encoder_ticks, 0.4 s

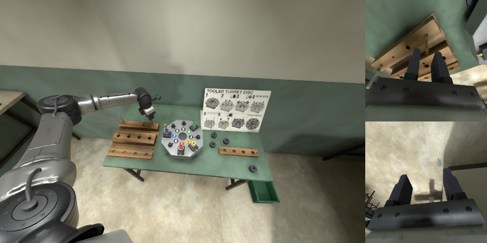R joints 108 89 -90 132 102 -103 6, 322 -411 401, 0 0 -100, 62 -79 0, 61. L joints 60 74 -79 89 82 -72 5, 464 533 147, 1 0 -100, -18 -98 0, 24. Torso joints 433. Base. Head 40 54. Camera 216 47 767, 46 38 -80, 64 -77 0
3277,3065,1018,3550,3210,879,2116,61,2730,2891,1151,3061,2981,1232,2108,24,433,0,0,2048,2501,2657

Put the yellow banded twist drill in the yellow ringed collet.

3277,3065,1019,3550,3210,879,2116,61,2724,2882,1149,3052,2977,1240,2108,24,433,0,0,2048,2501,2657
